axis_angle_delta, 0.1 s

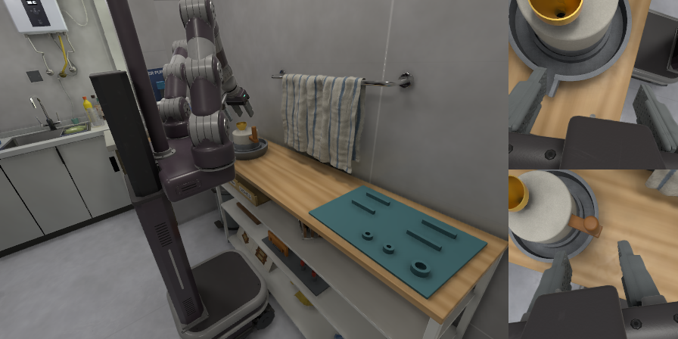R 354 121 261, 48 23 -85, 45 -89 2, 51. L 350 393 174, 7 -57 -82, -99 -12 -1, 94. Base. Camera -171 -858 529, 43 78 -45, 85 -52 -11

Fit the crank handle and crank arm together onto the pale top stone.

done
